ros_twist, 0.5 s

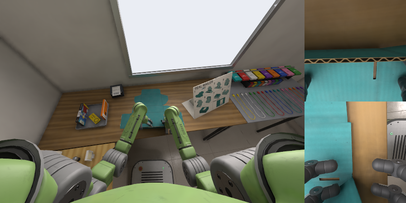R 405 -135 11, 0 0 -100, -100 -2 0, 42, tips 18 -29 130, 18 29 130, -18 28 130, -18 -29 131. L 436 68 15, 0 0 -100, 4 100 0, 126, tips 18 74 146, 18 -74 146, -18 -75 146, -18 74 147. Base. Camera 103 -3 825, 57 -1 -82, -2 -100 0

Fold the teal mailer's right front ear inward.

right_twist: {linear: {x: -0.015, y: 0.049, z: 0.001}, angular: {x: 0.00, y: 0.00, z: 0.00}}
right_gripper: {position: 0.042}
right_thumb: {thumb_x: 0.000, thumb_y: 0.000, thumb_z: 0.000}
right_index: {index_x: 0.000, index_y: 0.000, index_z: 0.000}
right_middle: {middle_x: 0.000, middle_y: 0.000, middle_z: 0.000}
right_ring: {ring_x: 0.000, ring_y: 0.000, ring_z: 0.000}
left_twist: {linear: {x: 0.000, y: -0.001, z: 0.001}, angular: {x: 0.00, y: 0.00, z: -0.01}}
left_gripper: {position: 0.126}
left_thumb: {thumb_x: 0.001, thumb_y: -0.001, thumb_z: 0.002}
left_index: {index_x: 0.000, index_y: 0.000, index_z: 0.000}
left_middle: {middle_x: 0.000, middle_y: 0.000, middle_z: 0.000}
left_ring: {ring_x: 0.000, ring_y: 0.000, ring_z: 0.000}
cmd_vel: {linear: {x: 0.000, y: 0.000}, angular: {z: 0.000}}
